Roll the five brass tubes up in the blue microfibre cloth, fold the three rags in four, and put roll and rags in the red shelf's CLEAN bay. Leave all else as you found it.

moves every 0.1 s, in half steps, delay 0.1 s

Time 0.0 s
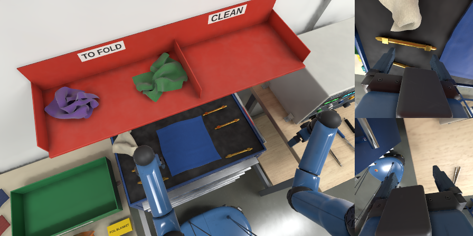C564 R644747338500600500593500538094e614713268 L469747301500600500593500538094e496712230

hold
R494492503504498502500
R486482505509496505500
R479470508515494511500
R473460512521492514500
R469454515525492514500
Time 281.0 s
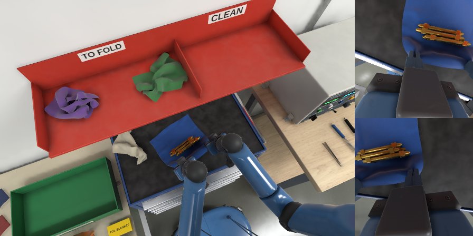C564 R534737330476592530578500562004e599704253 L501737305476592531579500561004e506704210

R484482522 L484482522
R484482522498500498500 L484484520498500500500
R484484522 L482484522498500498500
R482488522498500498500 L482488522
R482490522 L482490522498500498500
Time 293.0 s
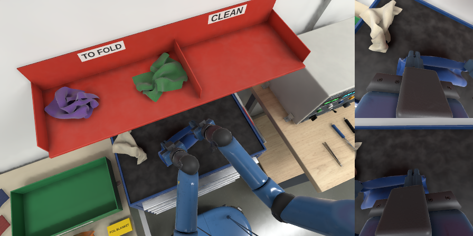C564 R515732353454567558579500562004e593702260 L483731327454567558579500561004e506704215

R513498487504500504500 L513500485504500504500
R505500493502500502500 L505500491502500502500
R500500498
hold
hold
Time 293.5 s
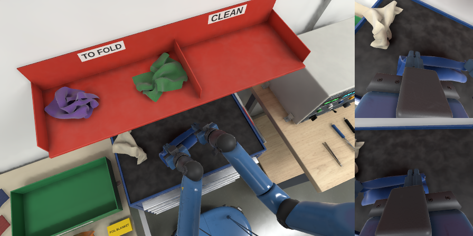C564 R517731351453564560579500562004e597703256 L485731324453564560579500561004e506704210

L500500500
hold
R504498498502500500500 L504498496502500502500
R505496493504500502500 L507494493
R507494489504500504500 L509492489504498504500
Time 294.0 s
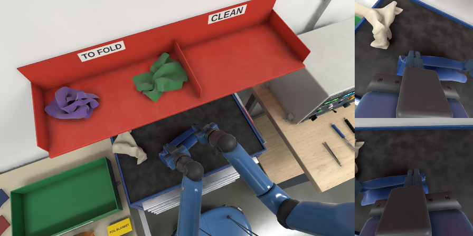C564 R517731351453564561579500562004e597703255 L486731324452564561579500561004e506704210

R511492487505500506500 L511492485506498503500
R511492487507500505500 L511494485506500503500
R513496485506500503500 L511496485506500503500
R511498485506500503500 L513500485504500504500
R511502485504500504500 L513502485505500506500
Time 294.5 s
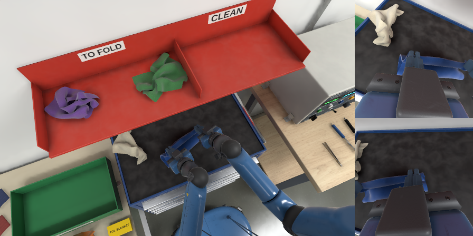C564 R520730347450559564579500562004e601704250 L489730320450559563578500562004e505704205

R511502485504500504500 L511502485504500504500
R513504485504500504500 L511504485504500504500
R511506487504500504500 L511506487504500504500
R511508487 L511508487504500502500
R509506487502500502500 L509508487502500502500
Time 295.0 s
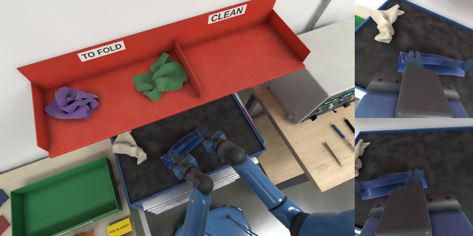C564 R523731343448554566579500562004e606704245 L492731316448554566578500562004e504704200

R505504491502500502500 L507506491502500502500
R504502496 L504502496
hold
R500500500
hold
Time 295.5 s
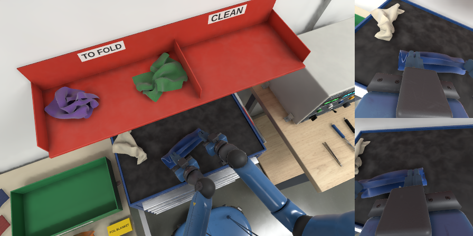C564 R525732341448553567579500562004e608704242 L493732315447553567578500562004e503704198

hold
hold
R502500498 L502500498
R505502493 L503502494
R507504491 L505504491
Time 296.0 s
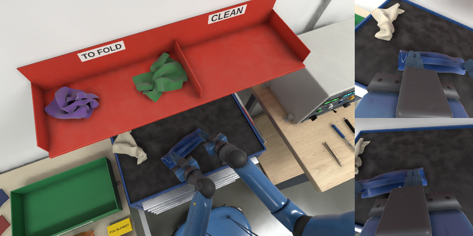C564 R525732341448553566579500562004e608704242 L493732314447553567578500562004e503704198

R509504489 L505504490
R509504487502500502500 L507504489
R509504487 L507504489
R509504489 L507504489
R507506489 L507504491
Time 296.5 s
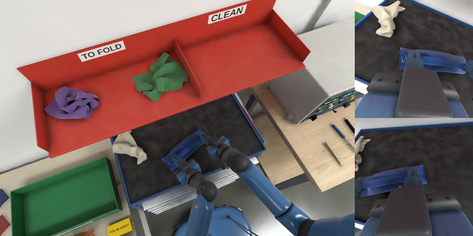C564 R527733338447552567579500562004e611704239 L495733312447553567578500562004e503704196

R507506489 L507506491
R509506489 L507508489
R509508489 L509508489
R509506489 L509506489
R507504491 L505506491
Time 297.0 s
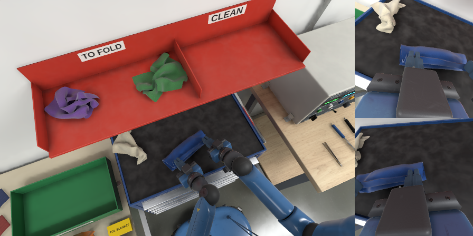C564 R530735335447552567579500562004e614703236 L497735309447553567578500562004e502703195

R505504493 L503504494
hold
L502500500
hold
R500500500
